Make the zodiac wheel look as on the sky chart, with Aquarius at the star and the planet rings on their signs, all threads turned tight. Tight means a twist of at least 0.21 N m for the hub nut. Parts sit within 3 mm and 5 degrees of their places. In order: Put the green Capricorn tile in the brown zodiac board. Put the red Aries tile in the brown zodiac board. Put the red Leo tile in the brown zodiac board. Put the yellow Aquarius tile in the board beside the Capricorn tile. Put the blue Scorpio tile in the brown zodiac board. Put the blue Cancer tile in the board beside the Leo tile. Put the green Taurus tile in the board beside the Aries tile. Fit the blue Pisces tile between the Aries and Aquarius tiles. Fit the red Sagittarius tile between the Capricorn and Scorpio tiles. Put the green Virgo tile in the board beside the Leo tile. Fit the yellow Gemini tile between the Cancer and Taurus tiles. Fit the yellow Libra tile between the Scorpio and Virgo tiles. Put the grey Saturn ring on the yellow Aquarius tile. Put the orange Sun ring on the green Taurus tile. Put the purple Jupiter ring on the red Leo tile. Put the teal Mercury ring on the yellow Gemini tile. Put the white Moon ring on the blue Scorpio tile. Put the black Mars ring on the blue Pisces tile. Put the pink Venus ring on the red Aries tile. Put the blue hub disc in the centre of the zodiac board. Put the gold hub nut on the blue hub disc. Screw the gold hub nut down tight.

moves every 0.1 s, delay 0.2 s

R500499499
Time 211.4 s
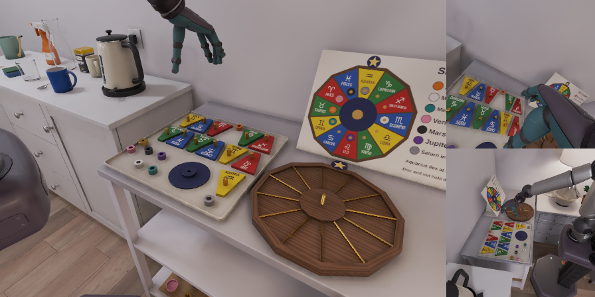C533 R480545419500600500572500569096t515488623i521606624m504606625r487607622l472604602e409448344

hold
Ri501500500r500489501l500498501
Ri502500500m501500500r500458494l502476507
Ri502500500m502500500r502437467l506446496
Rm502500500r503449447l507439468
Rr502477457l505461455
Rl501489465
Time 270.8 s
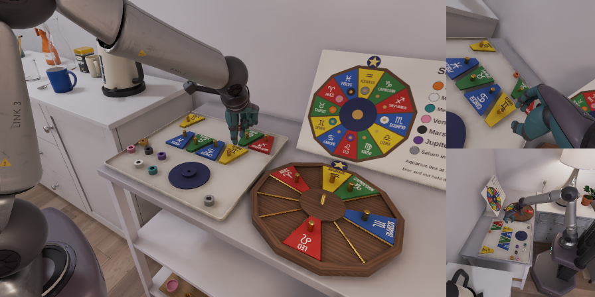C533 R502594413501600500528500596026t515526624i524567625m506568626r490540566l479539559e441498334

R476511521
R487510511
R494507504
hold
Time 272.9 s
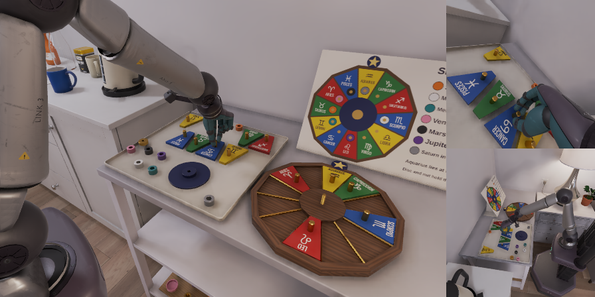C533 R490606424500600499528501596009t515534624i524559626m506557626r490540566l479539559e443501340

Rt500502499i499498499m500498499
Rt501506498i498497498m500498498r500500498l500500499
Rr500500497l500500497
hold
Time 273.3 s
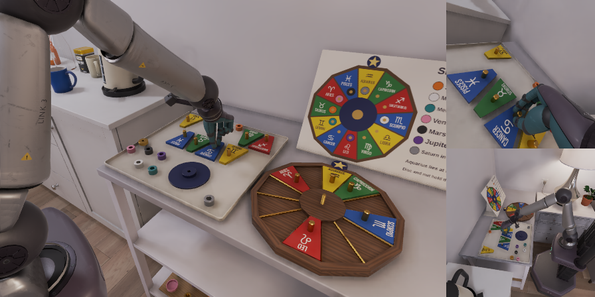C533 R490608424500600499528501596004t515535625i524556626m507553626r490540566l479539559e445502341

Rr500500497l501501497
hold
R500496500i500497499r500500497l501501498
R500490499
R501479496
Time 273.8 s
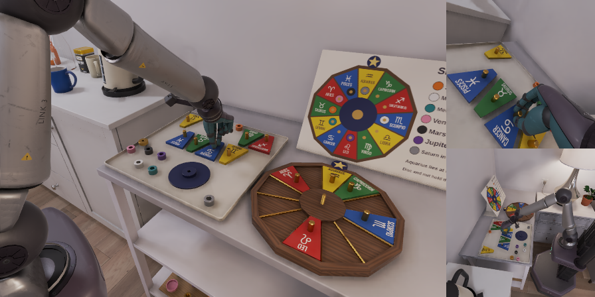C533 R490608424500600499528501596004t515536624i523556626m507554625r490540562l479540555e445502341

R504466491500502500500r500501499l500500499e480490491
R512459479499504501500
R522457462498507501500
R532465446498511502500
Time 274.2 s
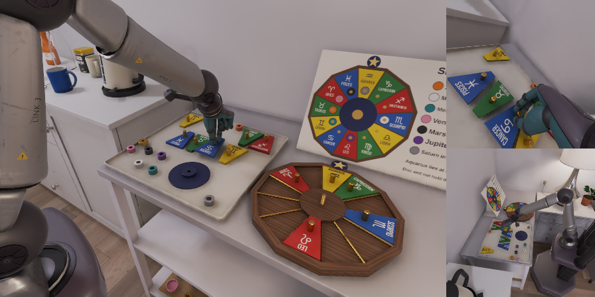C533 R491603423500600500529500596004t515536624i524556626m507554625r490540560l479540554e442500339

R538476435497513502500
R541486430497514503500
R542493428497514503500
R542497427497514503500
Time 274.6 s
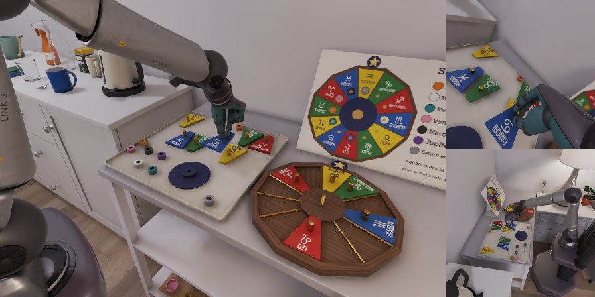C533 R501590406498600497540503592004t515536624i524556626m507554625r490541560l479540554e435496330

R542499427497514503500
R542499427497514503500
R543499427497515503500
R543501427497515503500
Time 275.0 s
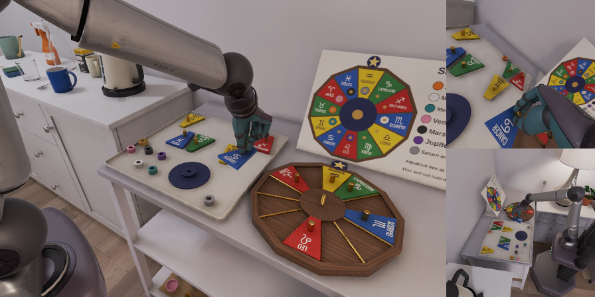C533 R512590386494600495552507585004t515536624i524556626m507554625r490541560l479540554e435495327

R542506427498514503500
R537514434498513503500
R529523447498510502500
R519526465499507501500
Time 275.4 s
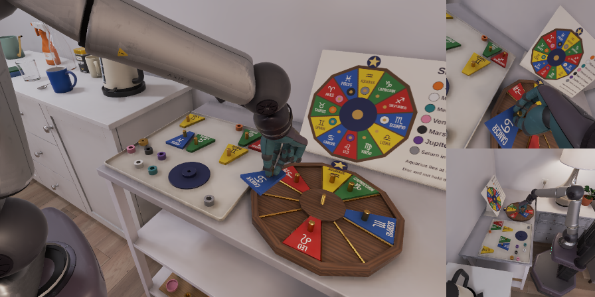C533 R526590363490599494565511575004t515536624i524556626m507554625r490541560l479540554e439496325

R510525480
R504518490
R501511496
hold
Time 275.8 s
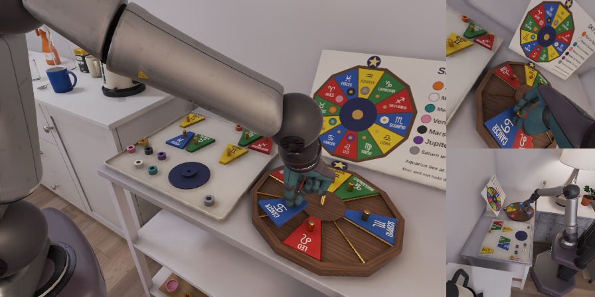C533 R534598349487599494571514569004t515536624i524556626m507554625r490541560l479540554e448499324

hold
hold
hold
hold
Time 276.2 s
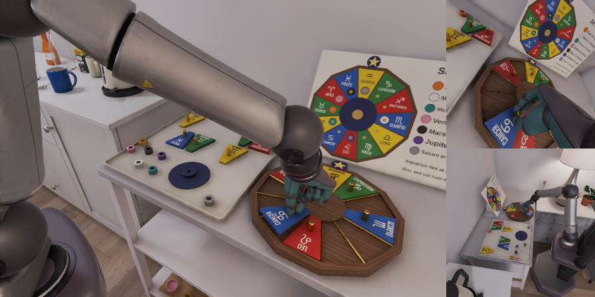C533 R534600348487599494571514569004t515536624i524556626m507554625r490541560l479540554e449499324

hold
R499499500
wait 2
R499502500499498501500
R499505500499496501500
R499507499
R499507499
R500506499501499499500
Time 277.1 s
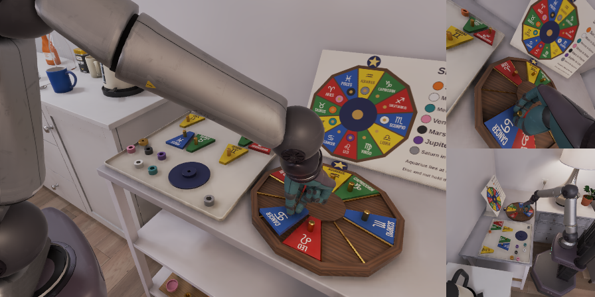C533 R534602349487599492569515571004t515536624i524556626m507554625r490541560l479540554e450500324

R501504500501499498500i499496499m499499500r500501499
R500503500502500496500
R499503500503500494500
R497503499504500493500
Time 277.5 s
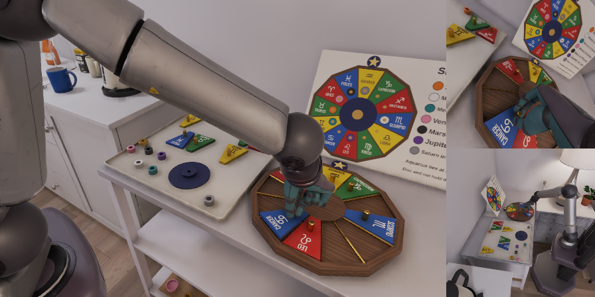C533 R534603348488599493569513571004t515536624i524557626m506554626r490541559l479540554e451500323

R497502498503500494500
R497501498502500496500
Ri499497499m501500500
hold
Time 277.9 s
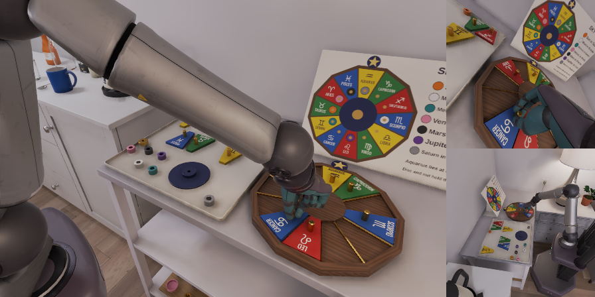C533 R534604348495600496569506572004t515536624i524556626m506553626r490542559l479540553e449499321

Rt500505499r500500501l500500501
hold
hold
R499500500t500502499i500498499
Rt500500499i501500500r500500499l500500499
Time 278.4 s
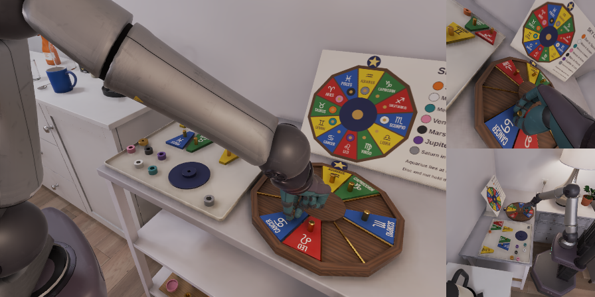C533 R534605348496600497569505572004t515536625i524556626m507554626r490542560l478540554e449499320

R499499500t500498500i500502500m500502500
R499496500t500496500i500505500m500505500
R499490500t500490500i499511500m500514500r500500502l500500501
R499485500m500514500r500498503l500500503
R497480502t500495500i499506500m500508500r500498503
R494478507500502499500r500498503l500500503
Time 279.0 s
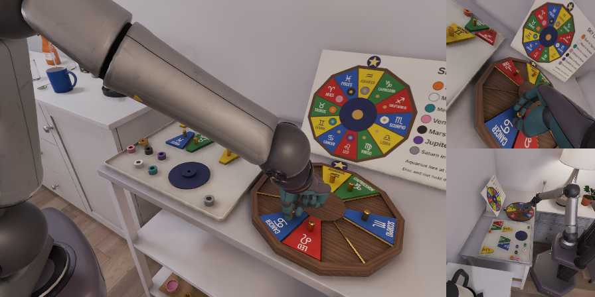C533 R534604348496600497569505572015t515531624i524562626m507560626r490541559l478540554e448499321

R485478519501503499500r500500502
R474481533501505499500t500501500i500499500r500500502l500500502
R463485547501507499500r500501503l501499502
R456490557501509499500
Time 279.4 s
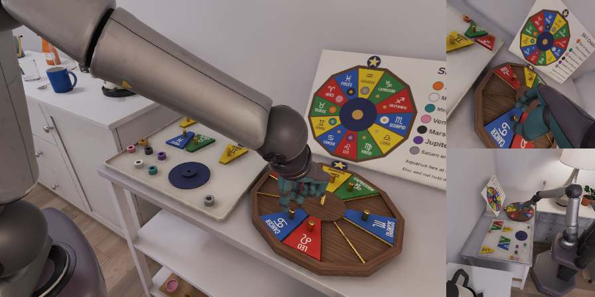C533 R532597351496600497570505571027t515526624i523568626m507568626r491539563l478540557e443497321

R452494563501510499500
R450497565501510499500
R450498566501510499500
R450498566501511499500
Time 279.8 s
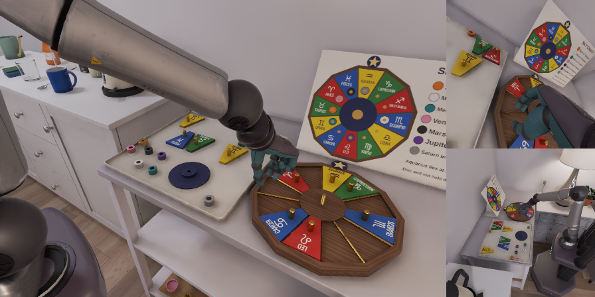C533 R520594367497600498576504564026t515527624i523567626m507568626r491540566l479539559e432494324

R449498566501511499500
R449498567501511499500
R449499567501510498500e477504529
R450499567501511498500
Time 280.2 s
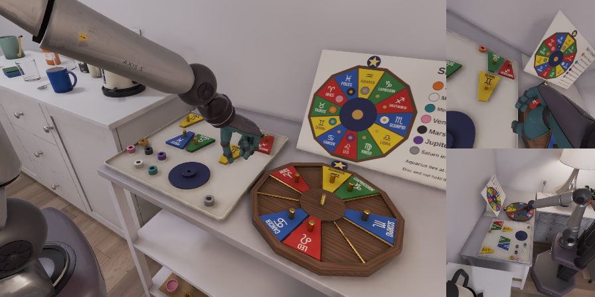C533 R502594391498600499584503554026t515527624i523567626m507568626r491540566l479539559e423493330

R449500566501511498500
R450500565501510498500
R455504557501509499500
R463507547501508499500
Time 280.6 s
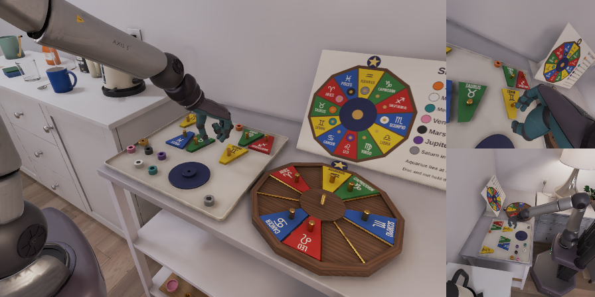C533 R489594410499600499589501545026t515527624i523567626m507568626r491540566l479539559e417495338

R475510532
R485511519501503500500
R493509508
hold
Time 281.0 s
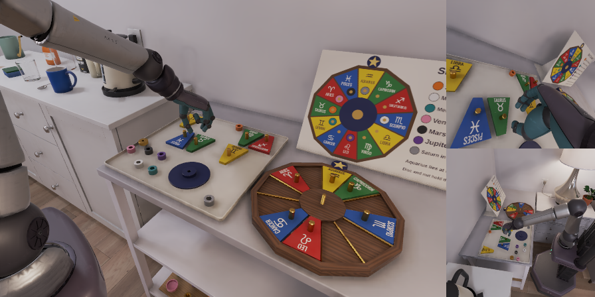C533 R476596427500600500593500537026t515527624i523567626m507568626r491540566l479539559e411499349

hold
R499500499
hold
hold
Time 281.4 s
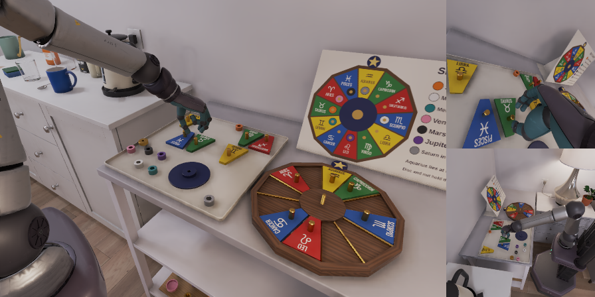C533 R474598429500600500593500536026t515527624i523567626m507568626r491540566l479539559e410500352

hold
hold
R501499498
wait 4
R500507498t500505500i500493500m500494500
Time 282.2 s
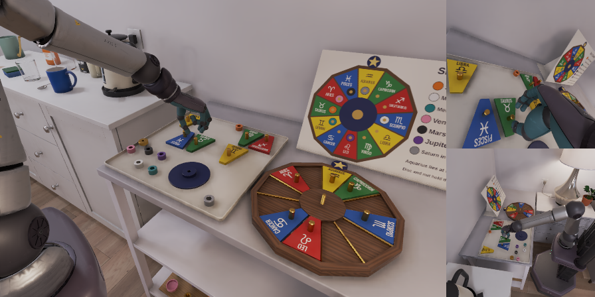C533 R474598429500600500593500536026t515527624i523567626m507568626r491540566l479539559e410500352

R500515498
R500522498t500505500i500493500m500494500
R501523499t500505500i500493499m500494499
R501519499t500504500i500493500m500494500
R500513499t500505500i500494500m500494500
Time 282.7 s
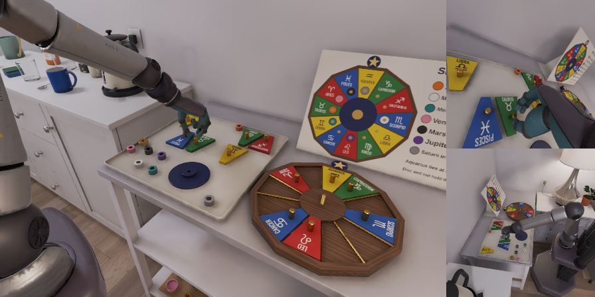C533 R474602429500600500593500536015t515531624i523560626m507562626r491540566l479539559e410501354

R500507499t500505500i500494500m500495500
Rt500501499i500497499m500499499
Rt501506498i499495498m499497498r499500499l500500499
Ri499496498r500500497l500500497
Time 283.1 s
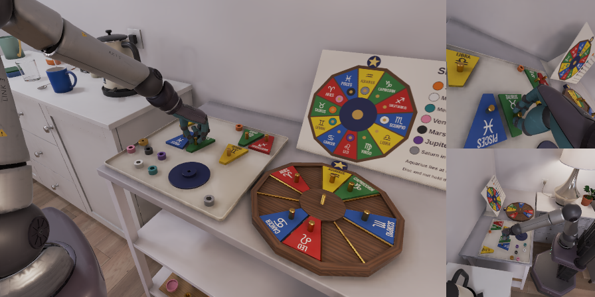C533 R475607429500600500593500536005t515535625i524554627m507556626r491540566l479539559e410503357

Ri500500499m500498499
R500500498t501506499r500500497
Rr500500497l500501498
Rr500501498
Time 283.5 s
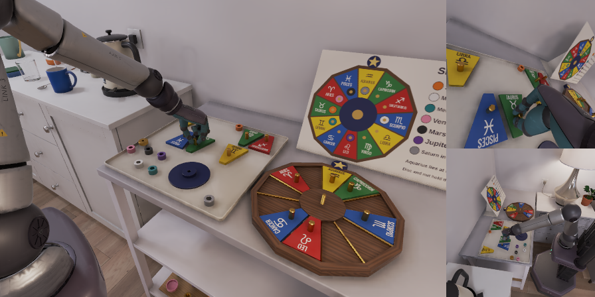C533 R475607429500600500593500536003t514534625i524550626m506555625r490540563l479539556e410503357

R500496499
R500490499t502506498r499501499
R503479497500499500500
R506466493500496500500
R515459484501489500500
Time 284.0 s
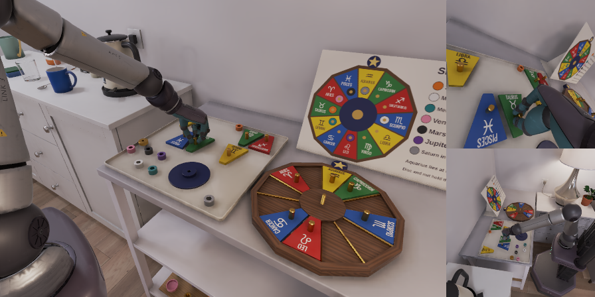C533 R475606429500600500593500536003t515535625i524550626m507555625r490541561l478540555e410503357

R526460473502480500500
R535466464502474499500
R536476463503473499500
R533486465503475499500
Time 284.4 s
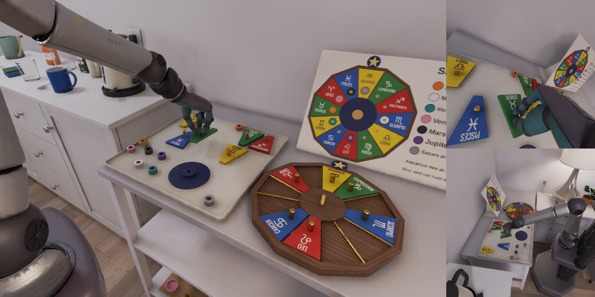C533 R480595424500600501588500548003t515535624i524550626m507556625r490541561l478540555e414498346

R531493469503477499500
R530495470502478499500t500506498i500502500
R531497469502478499500i500502500
R531497469503477499500i500502500
